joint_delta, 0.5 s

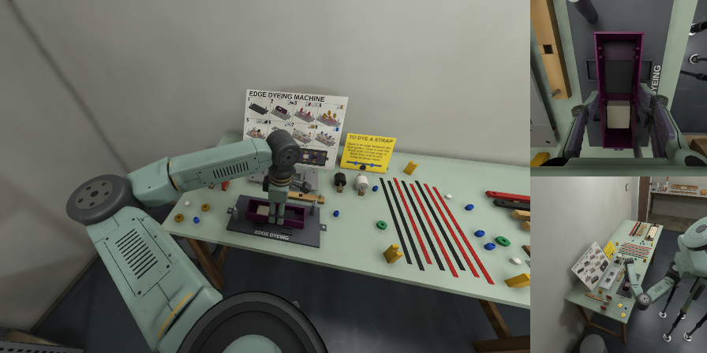R joints -48 94 81 129 82 94 29, 583 -107 53, 0 0 -100, -94 35 -1, 57. Torso joints 619. Base. Camera 237 -12 552, 71 -11 -70, -15 -99 0

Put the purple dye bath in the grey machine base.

R499499500500500500500510 B500500500
